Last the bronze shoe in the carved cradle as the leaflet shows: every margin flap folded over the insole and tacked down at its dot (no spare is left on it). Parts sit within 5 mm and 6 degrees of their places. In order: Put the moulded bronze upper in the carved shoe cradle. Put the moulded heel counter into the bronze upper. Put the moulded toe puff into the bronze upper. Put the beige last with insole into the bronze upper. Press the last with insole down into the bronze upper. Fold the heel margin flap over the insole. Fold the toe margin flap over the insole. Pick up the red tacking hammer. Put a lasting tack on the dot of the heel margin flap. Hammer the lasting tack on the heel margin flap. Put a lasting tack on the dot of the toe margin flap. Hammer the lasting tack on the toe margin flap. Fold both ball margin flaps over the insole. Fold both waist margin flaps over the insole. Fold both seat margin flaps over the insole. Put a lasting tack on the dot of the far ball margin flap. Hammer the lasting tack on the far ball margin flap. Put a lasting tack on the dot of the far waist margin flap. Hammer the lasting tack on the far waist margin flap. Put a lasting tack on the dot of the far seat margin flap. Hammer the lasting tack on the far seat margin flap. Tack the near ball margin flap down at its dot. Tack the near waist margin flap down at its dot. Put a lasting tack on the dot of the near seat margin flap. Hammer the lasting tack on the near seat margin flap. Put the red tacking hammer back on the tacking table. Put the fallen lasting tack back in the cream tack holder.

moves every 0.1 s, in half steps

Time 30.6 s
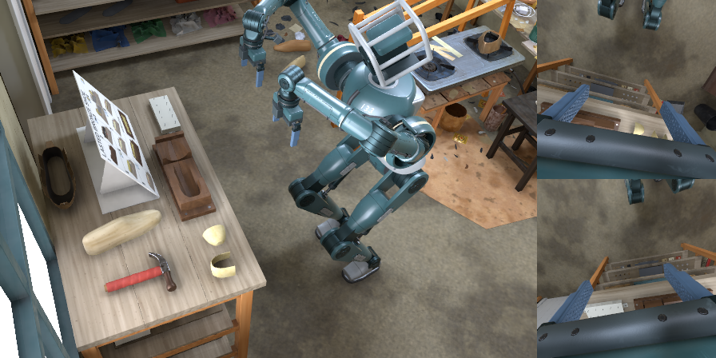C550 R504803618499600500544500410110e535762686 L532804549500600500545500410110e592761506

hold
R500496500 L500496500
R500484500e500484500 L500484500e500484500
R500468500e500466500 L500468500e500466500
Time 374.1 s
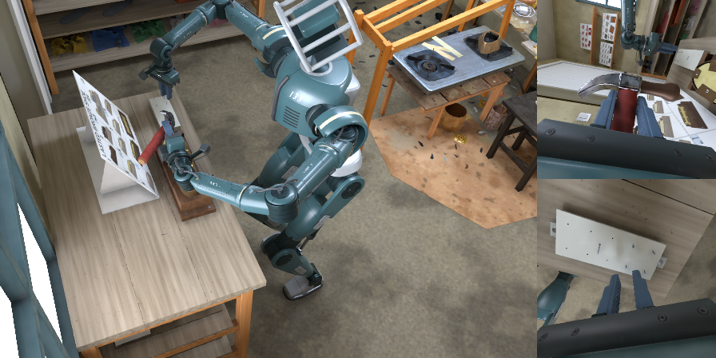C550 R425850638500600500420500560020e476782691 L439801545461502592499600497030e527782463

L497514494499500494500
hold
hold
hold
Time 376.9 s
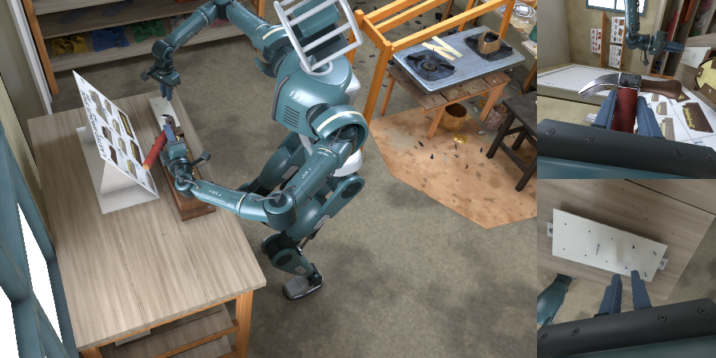C550 R425852638498600499420498560016e476782692 L439808546461493592489599503030e526791464

R498534498497500506500 L500734482472500483500
R500530500 L502544498496500496500
R500520502498500502500 L503340512519500506500
R498512500 L495322507508500501500
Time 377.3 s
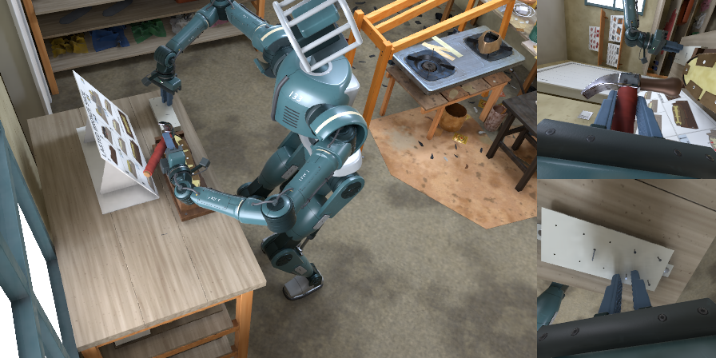C550 R425858638495600498420498560016e477784692 L439805545461491592491599506030e526795465

R500502500 L498422496485502489500
L495486490485500489500
hold
hold
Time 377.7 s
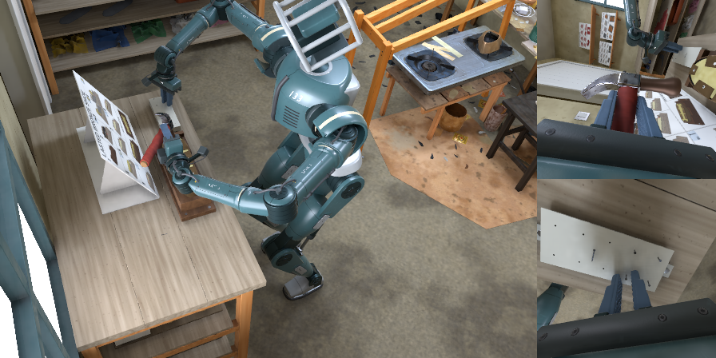C550 R425858638495600498420497560016e477784692 L438801544461502592497600497030e526783464

hold
hold
R500500500500500500484 L510500483502500502500
L523500464502500504500
L536500436505500506500
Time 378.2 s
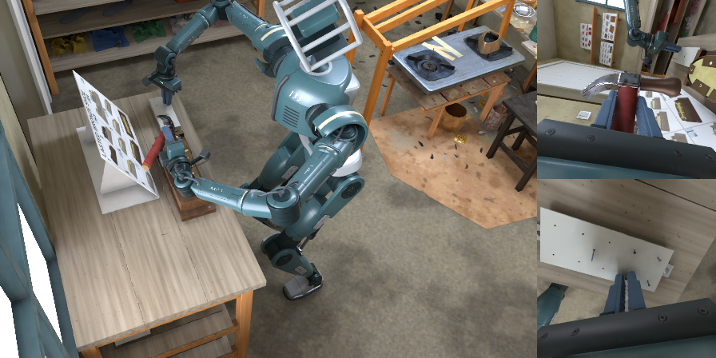C550 R425858638495600498420497560003e477784692 L441802540460500592496600498030e529784462

L546500417505500508500
R500494500 L551502407505500508500
R500488500 L553502406505502508500
R500482500 L553502404505502508500
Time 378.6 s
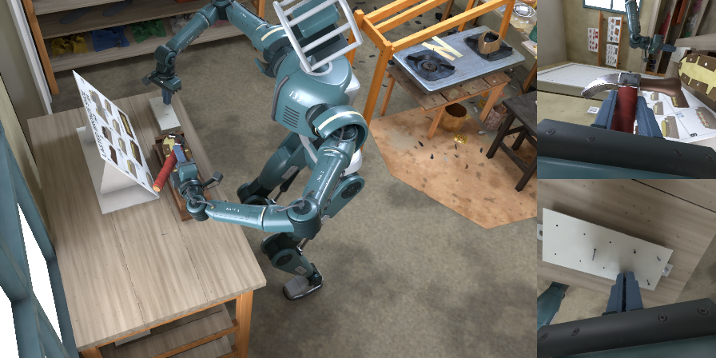C550 R425857638495600498420497560002e477784692 L452802521461495592490600501030e543786454

R500474500 L553502404505500508500e556502480
R503464492 L553502406505500508500e555500485
R506458479 L549502411505500508500e545504488
R513456448502500498500e478484480 L539502430505500506500
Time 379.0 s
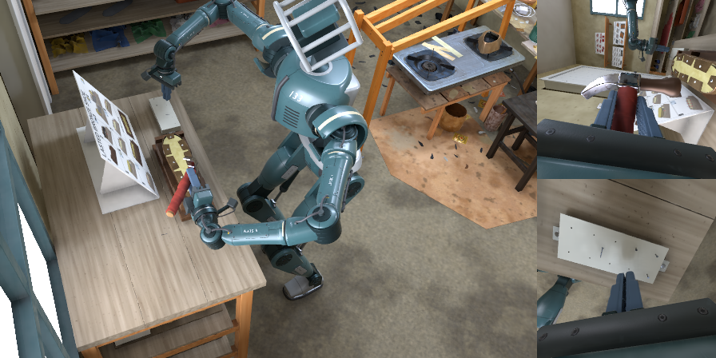C550 R425850635495600497420497560002e477783692 L463803500461490592485599504030e556786451

R522458417502500496500 L526500453504500504500
R526458397502500496500 L512498477
R528462393502502496500
R528462393502500496500
